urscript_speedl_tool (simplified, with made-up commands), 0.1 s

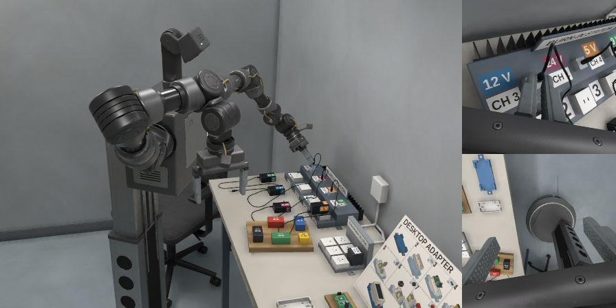R -19 678 1179, 0 100 0, -93 0 -37, 110. L 379 1068 2165, 58 68 -45, -38 -26 -89, 8. Base. Camera 1179, 1 43 90, 100 -1 0

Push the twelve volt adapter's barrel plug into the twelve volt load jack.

right: speedl(in_tool([0.000, 0.000, 0.000, 0.00, 0.00, 0.00]), a=5)
right: rq_move(0)
left: speedl(in_tool([-0.016, 0.002, 0.019, 0.00, 0.00, 0.00]), a=5)
left: rq_move(255)
set_base([0.000, 0.000, 0.00])
